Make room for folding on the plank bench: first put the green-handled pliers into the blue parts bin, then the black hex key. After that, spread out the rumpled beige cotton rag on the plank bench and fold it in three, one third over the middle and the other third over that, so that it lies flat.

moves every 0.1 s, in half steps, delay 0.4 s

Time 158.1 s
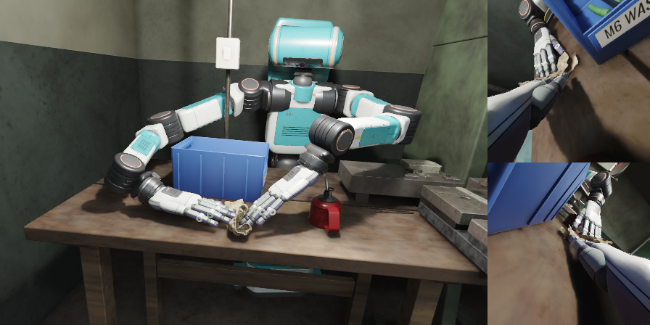C517 R476594398540591492590460483027t556604574i527641591m504651596r482642592l461620581e436549481 L526583394515598490598487516026t555396574i527360592m504350596r483358592l460379581e607531449

Rm500499501 Lm504529523
R501506499
R501512499m500498502
R500516497m500497502
R499518499m500496504
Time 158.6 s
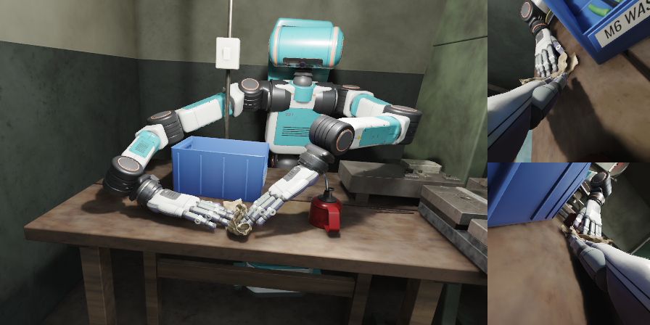C517 R475595398540591492589459483027t556604574i527641591m504651595r482642592l461620581e436549480 L526583394515598490598487516026t555396574i527360592m504350596r483358592l460379581e607531449

R500520500
R500522500i500498502m500495506r500498502
Ri500497503m500495507r500498503
Ri499496504m500494508
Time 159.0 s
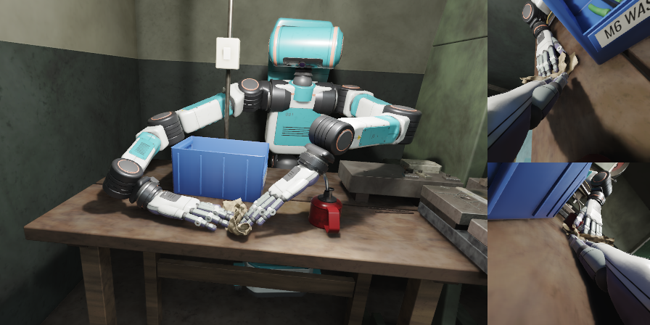C517 R476596397541591492589458483028t556604574i527642590m505652594r482643591l461620581e436549480 L526583394515598490598487516026t555396574i527360592m504350596r483358592l460379581e607531449

R499520501t500499502i499495505r500497504
Ri499495506m500493509
Rm500492509r500498503
R499524501t501498502i500494507r500497503 L513520501508500480500
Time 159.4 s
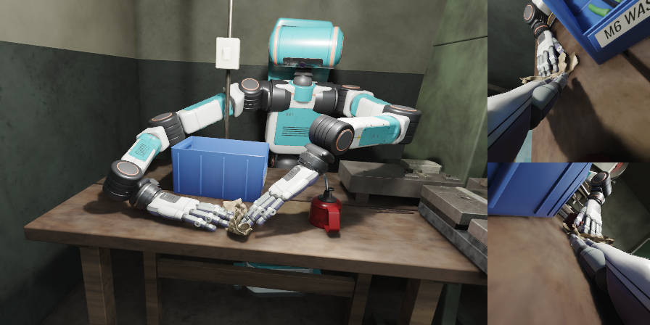C517 R476597397542590491589457483028t556605573i527643589m505652593r483643591l461620581e437550480 L526583394515598490598487516026t555396574i527360592m504350596r483358592l460379581e607531449

R499528501i500495507m499492509r500497504 L516510501511500477500
R497530500t500498502i499494507m499491510 L517502499509500476500m504529523
Rt501498502i499494507r500497504 L520496499509500476500
Rt500499502i499494508r500497502 L520492499511500477500
Rt503498502m499490511r500498502 L517488497509498478500m500523517
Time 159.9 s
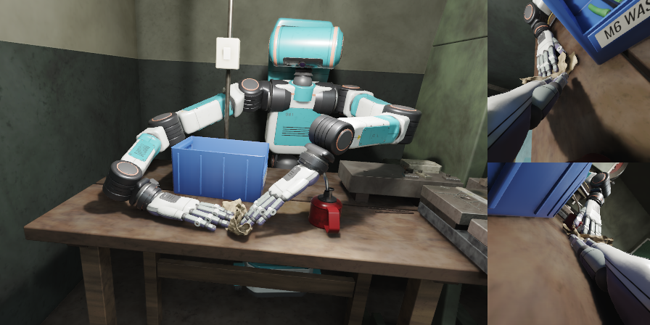C517 R476597397543590491588456483027t555604574i527641590m505652594r483642592l461620581e437550480 L526583395516598491598486516026t555396574i527360592m504350597r483358592l460379581e607531449

R497530503i500493508r499497503 L517478494508498480500m499519513
R497532503t500499503m499490511r499497503 L515468495506498481500m498513509
Ri500492509r499498502 L511458497507498484500m497504502e475460501
L506452497505498489500m497484489
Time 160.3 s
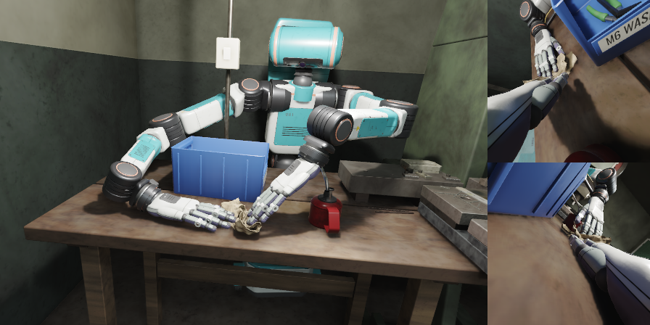C517 R476597397543590492588456483027t555604574i526642590m505651595r483641593l461620581e437551479 L529579395524597495596477514022t555396574i527360592m508357605r483358592l460379581e603527449

Rt500498503r500497503 L504460496505500491500m498479483
Rt500498503i500492509m500490511 L504474496504500493500m499482484
Rt499499503i500491509 L500488497m500490490
Ri500491509
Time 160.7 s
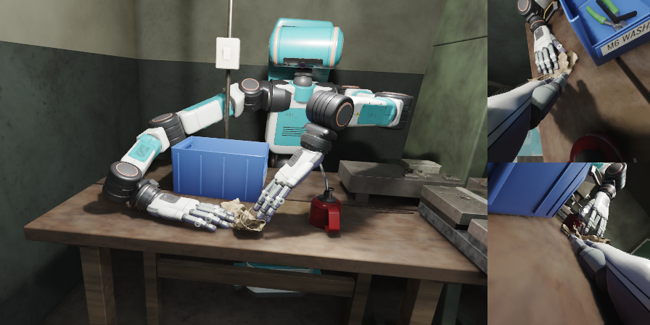C517 R476597397544590491588456483027t557604574i526641591m504650596r482640593l461620581e437551480 L532571395534594500593467514014t555396574i527360592m507374616r483358592l460379581e599521449

Rm499490511
hold
Rt500499502i501491509 Lm500499499
Ri501491510m499490510 Lm499500500
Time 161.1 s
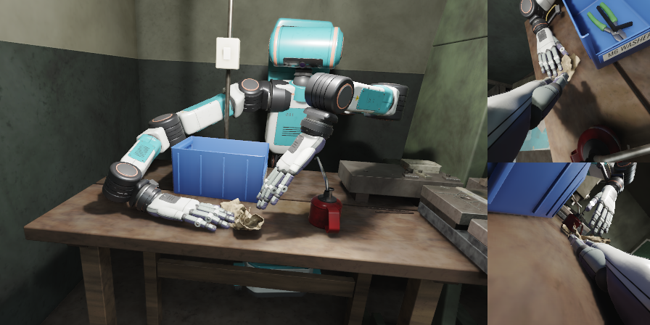C517 R476597397544589491588455483027t556604574i527641591m505650597r482640594l461620581e437551479 L533564394538592502591462514025t555396574i527360592m505352599r483358592l460379581e595516449

Rm499491509 L497500497500500503500
Rt499499502m499490509 L494496495499500507500
Rr500498502 L490492490496498513500
Rm500490510 L484490488495498520500
L477490484495500520500
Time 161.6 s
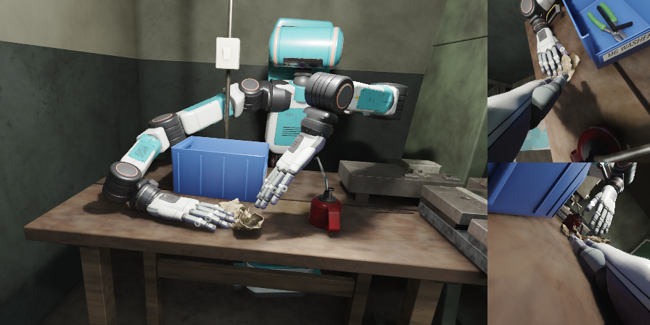C517 R476597397544589491588455483027t557604574i527640591m504650597r482640594l461620581e437551480 L533564394538592502591462514026t555396574i527360592m505350597r483358592l460379581e595516449

Rr500499502 L467494480496500513500
Ri500490510 L464506480
Ri500490511 L471520481
Rt499499502m499490511r500500501 L483528484501500501500
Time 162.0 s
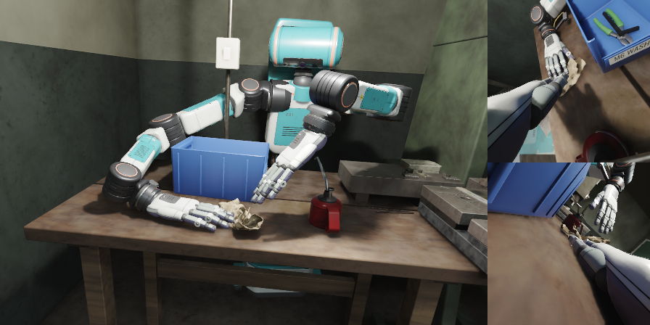C517 R476597397544589491588455483026t556604574i527641591m504650597r483640594l461620581e437551480 L531563393529596500595471515026t555396574i527360592m504350597r483358592l460379581e598517449

Rr500501500 L493534490
L501534493
Rr500501498 L504534493
Ri500489511r500500499 L504532493
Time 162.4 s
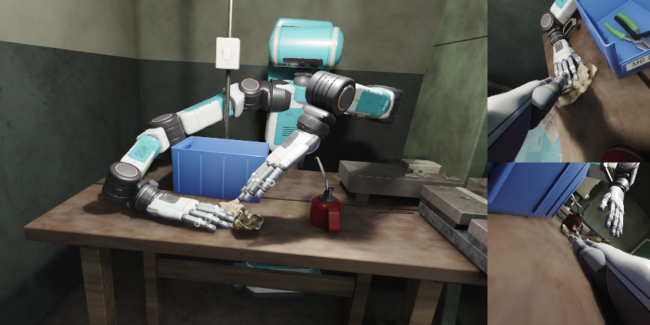C517 R476597397544589491588455483026t556604574i527641591m505650597r483640594l461620581e437551479 L524563389524597498596477516026t555396574i527360592m504350597r483358592l460379581e591519449

L505528494
L508524494
L508522494e506504500
L504516496
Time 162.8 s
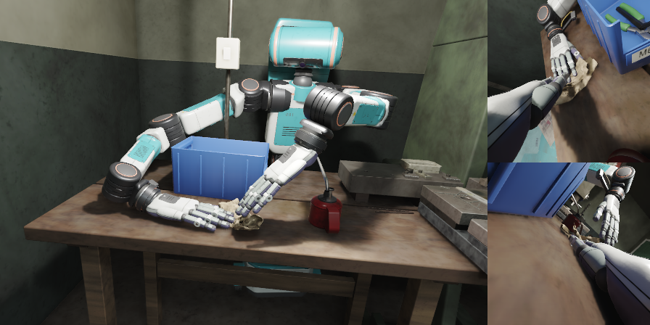C517 R476597397544589491588455483026t555604574i527641592m505650597r483641593l461620581e437551480 L524570387523597499596478516026t555396574i527360592m504350597r483358592l460379581e589523449

Rt501499502i499489511 L501508496
hold
hold
Ri500489512
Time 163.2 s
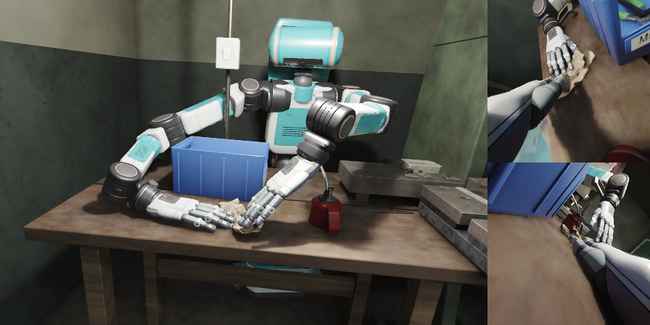C517 R476597397544589491588455483026t555604575i527641592m505650597r483641593l461620581e437551479 L525576386523597499596478516026t555396574i527360592m504350597r483358592l460379581e589525449

R497532503 L499504499
Rt501499502i500488512m499489511 L499508499
L499512499
Rt502498502 L500514497
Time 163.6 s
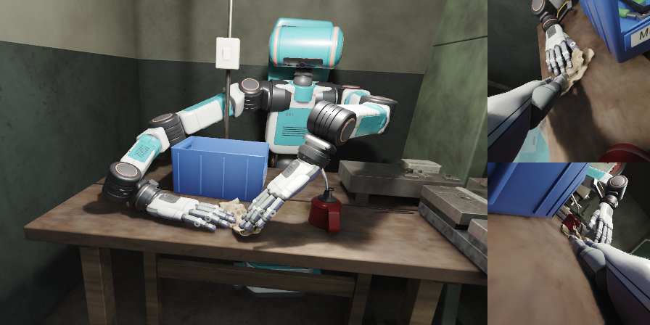C517 R476597397544589491588455483026t555604575i527641592m504650597r483641592l461620581e437551480 L526577386523597499596478516026t555396574i527360592m504350597r483358592l460379581e589525449

Rt500499502 L500512497m501500500
Rt501498501 L499510499
Rt502498501 L499508499
Rt501499501m499490510
